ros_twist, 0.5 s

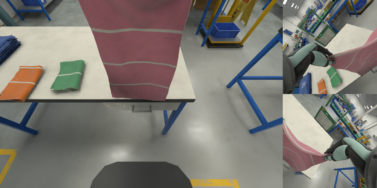R 480 -92 1242, 0 0 -100, 100 0 0, 0, tips 11 32 106, 19 42 105, 4 43 106. L 480 117 1242, 0 0 -100, -100 0 0, 0, tips 15 -37 104, 20 -48 106, 4 -43 104. Base. Head 0 46. Camera 166 0 1306, 56 0 -83, 0 -100 0

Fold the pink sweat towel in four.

right_twist: {linear: {x: 0.000, y: 0.000, z: 0.000}, angular: {x: 0.00, y: 0.00, z: 0.00}}
right_gripper: {position: 0.000}
right_thumb: {thumb_x: 0.000, thumb_y: 0.000, thumb_z: 0.000}
right_index: {index_x: 0.000, index_y: 0.000, index_z: 0.000}
right_middle: {middle_x: 0.000, middle_y: 0.000, middle_z: 0.000}
left_twist: {linear: {x: 0.000, y: 0.000, z: 0.000}, angular: {x: 0.00, y: 0.00, z: 0.00}}
left_gripper: {position: 0.000}
left_thumb: {thumb_x: 0.000, thumb_y: 0.000, thumb_z: 0.000}
left_index: {index_x: 0.000, index_y: 0.000, index_z: 0.000}
left_middle: {middle_x: 0.000, middle_y: 0.000, middle_z: 0.000}
cmd_vel: {linear: {x: 0.000, y: 0.000}, angular: {z: 0.000}}
head: {pan: 0.00, tilt: 0.00}
